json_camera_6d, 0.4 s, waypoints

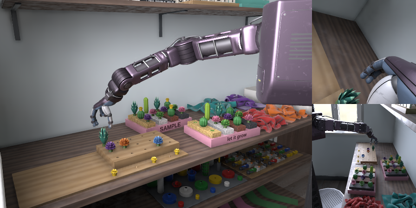R -203 77 973, 2 97 25, -88 -10 46, 56, tips 12 5 105, 20 73 105, 5 74 105, -8 34 56, -18 33 50. Base. Camera 1227, -2 -97 -26
{"arm": {"position": [-0.203, 0.077, 0.973], "rotation": [-0.469, 0.232, -0.852, -0.883, -0.099, 0.459], "gripper": 0.056, "thumb": [0.012, 0.005, 0.105], "index": [0.020, 0.073, 0.105], "middle": [0.005, 0.074, 0.105], "ring": [-0.008, 0.034, 0.056], "little": [-0.018, 0.033, 0.050]}, "base": [0.000, 0.000, 0.000]}

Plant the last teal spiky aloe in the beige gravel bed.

{"arm": {"position": [-0.202, 0.105, 0.981], "rotation": [-0.469, 0.232, -0.852, -0.883, -0.099, 0.459], "gripper": 0.031, "thumb": [0.012, 0.017, 0.105], "index": [0.020, 0.060, 0.105], "middle": [0.005, 0.060, 0.105], "ring": [-0.008, 0.034, 0.054], "little": [-0.018, 0.033, 0.050]}, "base": [0.000, 0.000, 0.000]}
